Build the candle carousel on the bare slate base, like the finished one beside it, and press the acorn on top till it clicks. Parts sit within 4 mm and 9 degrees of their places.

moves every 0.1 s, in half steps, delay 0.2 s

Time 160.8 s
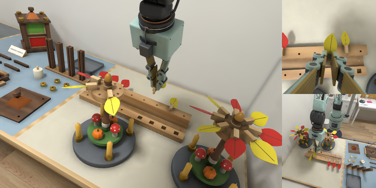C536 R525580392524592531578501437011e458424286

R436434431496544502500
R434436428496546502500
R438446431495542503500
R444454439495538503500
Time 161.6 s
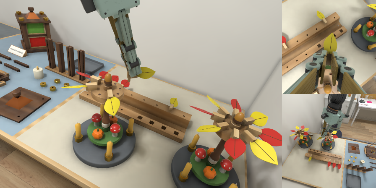C536 R502557367536592514536501407011e437411264

R492496493496506502500
R496498497
R500500500500502500500
hold
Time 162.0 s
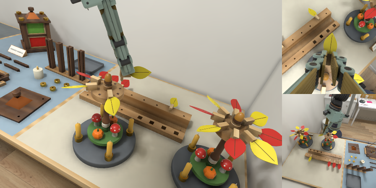C536 R498554362536593510526500404011e434410262

hold
R500502500
R498514501
R498526501503498501500
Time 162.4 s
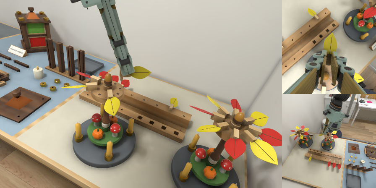C536 R498554362536593509526500403011e434410262

R498534501
R497530499
R498526501
R500518500
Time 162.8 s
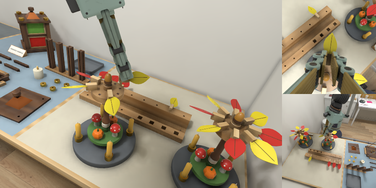C536 R498559362536593511526501404011e435411264

R500510500
hold
hold
hold
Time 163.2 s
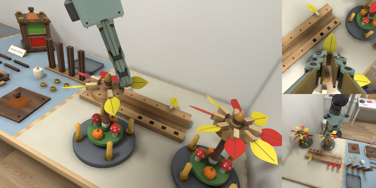C536 R498562362536593511526501404011e436412266

R500504500
R500508500
R500510500
R500508500502500499510
R500504500503500501508
hold
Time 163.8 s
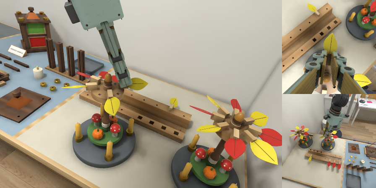C536 R498564362536593511526501404011e436412266

hold
R500498500
R500488500
R501476502
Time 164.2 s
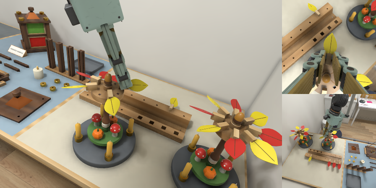C536 R498564362536593512526502404019e436412266

R499462507498498501500
R499458516497494499507
R498470537499484498500
R497490560500474500500
